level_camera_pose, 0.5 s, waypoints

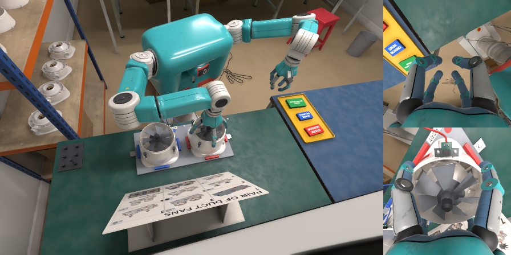R 115 663 416, 1 100 0, 21 0 -98, 126, tips 0 -75 121, 75 0 121, 0 75 121, -74 0 122. L 420 584 612, -1 100 -1, -86 -1 -51, 31, tips 0 22 123, 22 0 123, 0 -22 123, -22 0 123. Base. Camera 764, 5 84 54, 100 -6 0
R529666354501600500521500402126t500500500i500500500m500500500r500500500 L605646403499600499414499449031t500500500i500500500m500500500r500500500 B500500500

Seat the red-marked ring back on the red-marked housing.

R529665354501600501523501403126t500493496i508500495m500507496r493500496 Lt500500499i501500500m500500499
